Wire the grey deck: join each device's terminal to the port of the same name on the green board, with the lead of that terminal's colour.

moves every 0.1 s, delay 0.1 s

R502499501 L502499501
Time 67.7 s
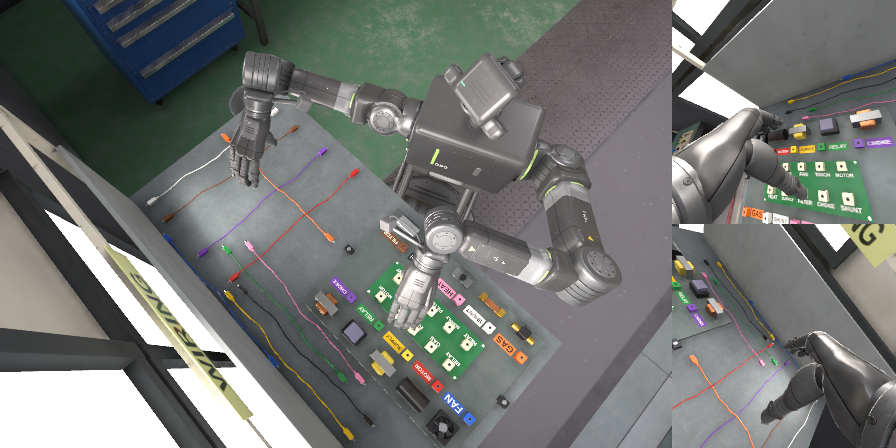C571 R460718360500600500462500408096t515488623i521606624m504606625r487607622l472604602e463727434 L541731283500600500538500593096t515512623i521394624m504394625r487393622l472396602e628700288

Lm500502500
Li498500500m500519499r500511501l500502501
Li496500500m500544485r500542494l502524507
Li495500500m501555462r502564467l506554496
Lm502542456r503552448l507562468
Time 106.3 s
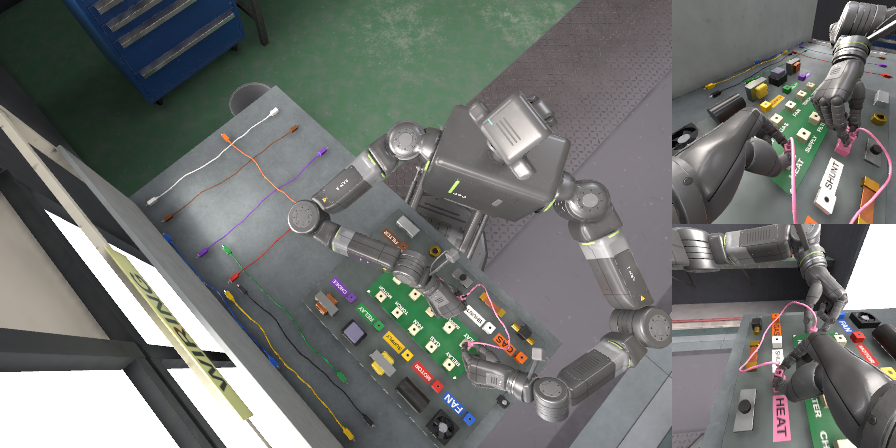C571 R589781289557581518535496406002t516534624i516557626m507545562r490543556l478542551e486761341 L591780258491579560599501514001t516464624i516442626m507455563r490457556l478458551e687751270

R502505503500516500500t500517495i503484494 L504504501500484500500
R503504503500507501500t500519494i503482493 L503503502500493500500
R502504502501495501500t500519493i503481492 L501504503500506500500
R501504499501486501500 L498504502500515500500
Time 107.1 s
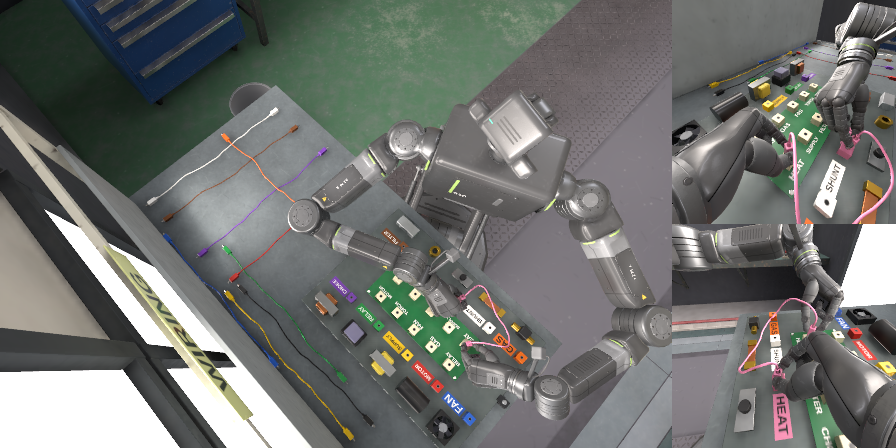C571 R588782289556581520537497407000t516535624i522556626m507545562r490543556l478542551e486760342 L591780258492579561599501512001t518464624i516442626m507455563r490457556l478458551e686751269

R504500499500489500500t507517494 L501502502500512499500
R504501500500493500500 L501502502499507500500
Rt509518494i495481491
L502502501500501500500t498482493i503519492
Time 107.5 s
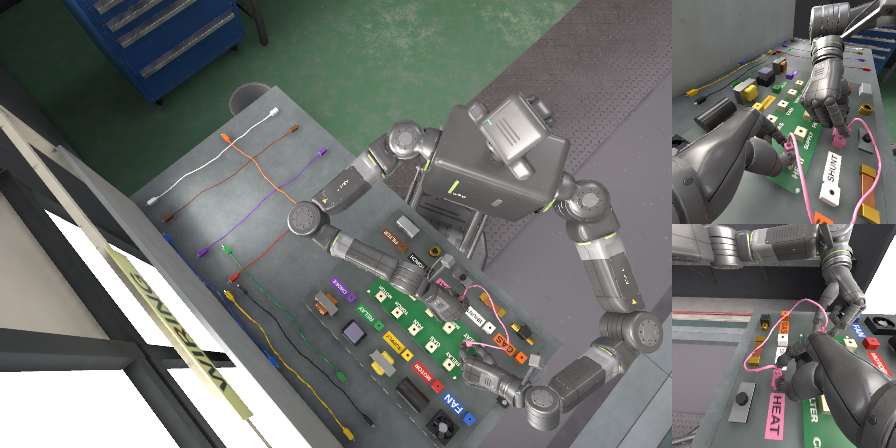C571 R588782289552580528551497414000t512536624i525554626m507545562r490543556l478542551e486758339 L591780258502579561600501495001t518464624i516442626m507455563r490457556l478458551e680752267

Rt510518494
Rt511519493i499481491
Rt511520493i500482492
L502502502
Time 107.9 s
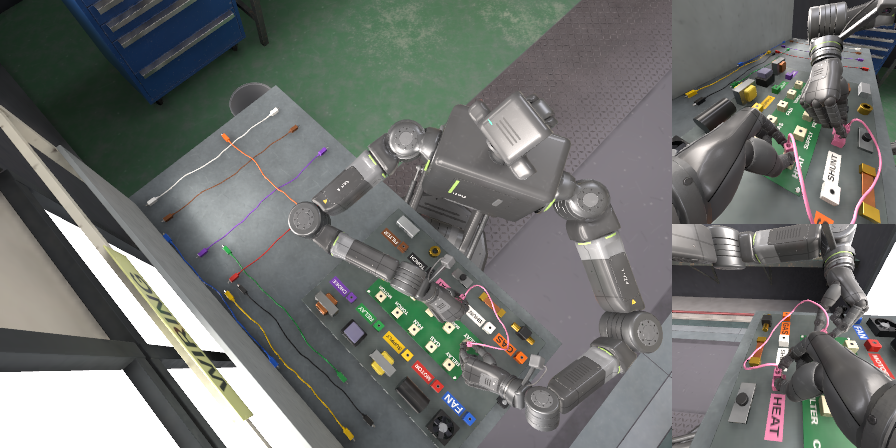C571 R589782289552580529552496415001t514534624i519555626m507545562r490543556l478542551e487758338 L591780258502579561600501495000t518464624i516442625m507455563r490457556l478458551e680752267

hold
R502500502i497480491
hold
hold
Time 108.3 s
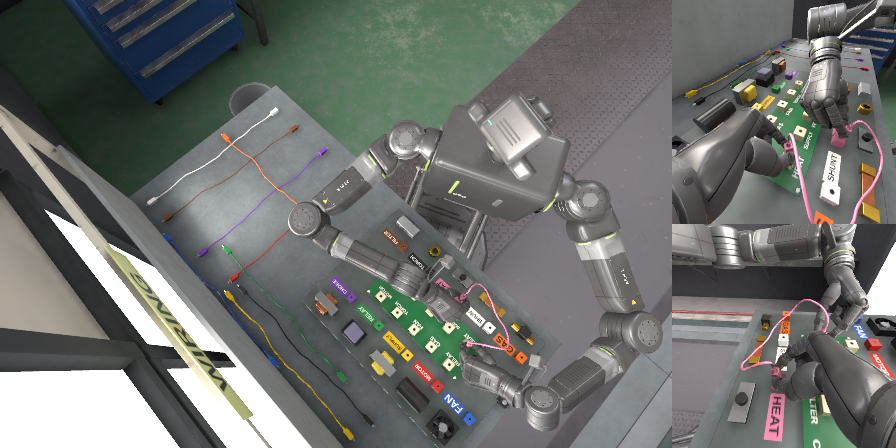C571 R589783289552580529552497415001t517534625i524555626m507545562r490543556l478542551e487758339 L591780258502579561600501495001t517464624i516442625m507455563r490457556l478458551e680752267

R502499501t505515495i496482492 L502501501t498487496i502514495
Rt502504499i498496499 L502500500t500496499i501504499
R502498501t500499500i499501500 Lt500501500i500499500
R502499501499500501500t500499500i497503500 L501500501499501500500t500501500i500499500
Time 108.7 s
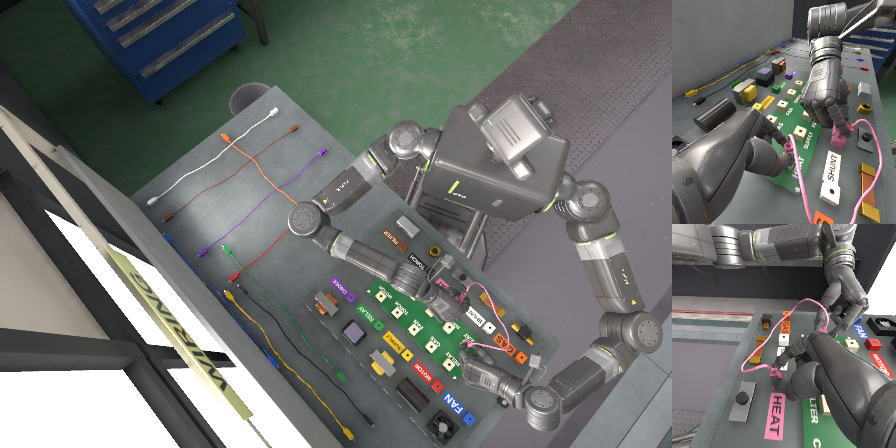C571 R589782289552580529552497415001t517533625i527554626m507545562r490543556l478542551e487758339 L591780258502579561600501495001t517465624i516442626m507455563r490457556l478458551e680752267

R502498501498500504500t500498500i499502500 L501499502495500500500t500502500i500498500
R503496502496500508500t500498500i500502500 L500496503490500500500t500502500i500498500
R505493504493500514500t499495500i498507500m500499504r500499502l500499501 L501493504484500500500t499504500i499495500m500500502r500501502l500501501e507487500
R506491506490501518500t499497500i495506500m500498507r500498506l501498505 L501491504479500500500m500502504r500502504l500501504
